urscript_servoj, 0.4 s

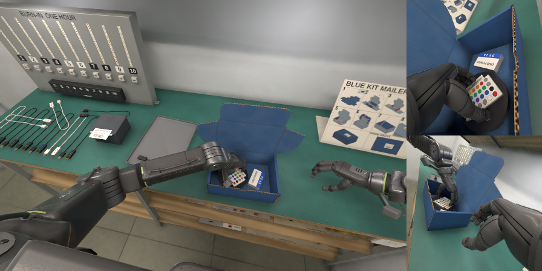R joints 18 74 -40 100 132 -40 -63, 449 -282 933, 3 42 -91, 63 70 34, 34, tips 13 16 105, 18 63 105, 4 63 105, -11 64 102, -23 65 92. L joints 38 22 -67 95 32 -56 18, 476 -29 833, 0 0 -100, -68 73 0, 64, tips 13 0 105, 18 -77 105, 3 -78 106, -10 -79 102, -23 -79 90. Torso joints 786. Base. Head 12 50. Camera 129 14 1452, 63 13 -77, 21 -98 0
servoj([0.3173, 1.2912, -0.7003, 1.7373, 2.3114, -0.6929, -1.1072]) # right
rq_move(146) # right
set_thumb([0.013, 0.016, 0.105]) # right
set_index([0.018, 0.063, 0.105]) # right
set_middle([0.004, 0.063, 0.105]) # right
set_ring([-0.011, 0.064, 0.102]) # right
set_little([-0.023, 0.065, 0.092]) # right
servoj([0.6669, 0.3813, -1.1667, 1.6507, 0.5670, -0.9776, 0.3105]) # left
rq_move(51) # left
set_thumb([0.013, 0.000, 0.105]) # left
set_index([0.018, -0.077, 0.105]) # left
set_middle([0.003, -0.078, 0.106]) # left
set_ring([-0.010, -0.079, 0.102]) # left
set_little([-0.023, -0.079, 0.090]) # left
set_torso([0.786])
set_base([0.000, 0.000, 0.0000])
set_head([0.2083, 0.8730])

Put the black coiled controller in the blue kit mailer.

servoj([0.3184, 1.2951, -0.6998, 1.7423, 2.3112, -0.6917, -1.1030]) # right
set_index([0.018, 0.062, 0.105]) # right
set_ring([-0.011, 0.063, 0.102]) # right
servoj([0.7381, 0.4749, -1.1162, 1.9050, 0.6261, -1.1775, 0.4153]) # left
rq_move(60) # left
set_thumb([0.013, -0.004, 0.105]) # left
set_index([0.018, -0.075, 0.105]) # left
set_middle([0.003, -0.077, 0.105]) # left
set_ring([-0.010, -0.077, 0.102]) # left
set_torso([0.785])
set_base([0.000, 0.000, -0.0002])
